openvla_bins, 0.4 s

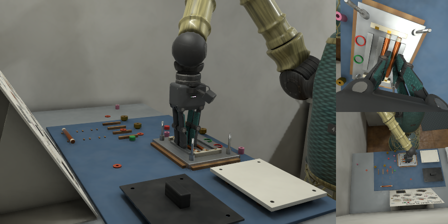R 46 69 935, -3 97 25, -88 9 -46, 16. Base. Camera 342, 3 -97 -24

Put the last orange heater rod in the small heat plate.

114 90 122 128 128 128 37 128 128 128
